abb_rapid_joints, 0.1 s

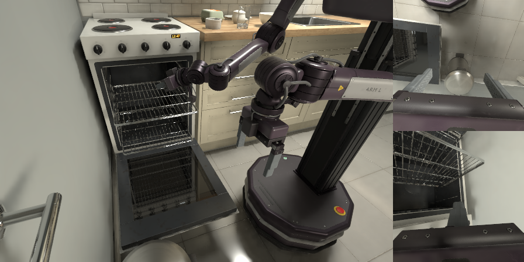R joints 21 4 -28 57 63 -34 23, 623 -339 753, 55 -70 -46, 78 62 0, 0. L joints 6 1 -14 93 2 -96 14, 481 146 743, 4 3 -100, -3 100 3, 110. Torso joints 715. Camera 758 446 1091, -29 -75 -59, -94 35 3
T_ROB_R: MoveAbsJ [21.2,4.4,-27.6,56.7,62.5,-34.3,23.2], vmax, fine, tool0;
T_ROB_R: g_MoveTo 0.0;
T_ROB_L: MoveAbsJ [6.0,1.2,-14.4,93.1,1.9,-96.5,14.1], vmax, fine, tool0;
T_ROB_L: g_MoveTo 110.0;
Set_torso [714.6];

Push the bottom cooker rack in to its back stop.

T_ROB_R: MoveAbsJ [21.0,4.6,-27.6,58.0,63.1,-35.0,22.1], vmax, fine, tool0;
T_ROB_R: g_MoveTo 0.3;
T_ROB_L: MoveAbsJ [6.1,1.3,-14.7,93.8,3.1,-97.3,13.3], vmax, fine, tool0;
Set_torso [689.7];
